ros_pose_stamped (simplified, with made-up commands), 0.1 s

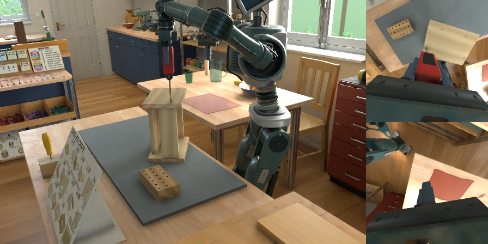R 219 -437 350, 0 1 -100, 88 -47 0, 0. L 420 184 470, 3 -1 -100, -8 -100 0, 42. Base. Camera 328 1536 737, 3 -93 -37, -100 -1 -5
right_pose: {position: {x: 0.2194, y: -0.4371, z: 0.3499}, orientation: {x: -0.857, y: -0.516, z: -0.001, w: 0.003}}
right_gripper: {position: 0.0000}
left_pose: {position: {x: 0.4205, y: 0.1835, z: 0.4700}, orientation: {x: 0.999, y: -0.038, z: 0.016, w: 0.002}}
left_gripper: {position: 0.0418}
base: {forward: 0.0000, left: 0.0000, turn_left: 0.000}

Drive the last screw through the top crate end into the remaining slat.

right_pose: {position: {x: 0.2215, y: -0.4363, z: 0.3499}, orientation: {x: -0.857, y: -0.516, z: 0.000, w: 0.003}}
left_pose: {position: {x: 0.4226, y: 0.1839, z: 0.4506}, orientation: {x: 0.999, y: -0.050, z: 0.012, w: 0.001}}
left_gripper: {position: 0.0319}
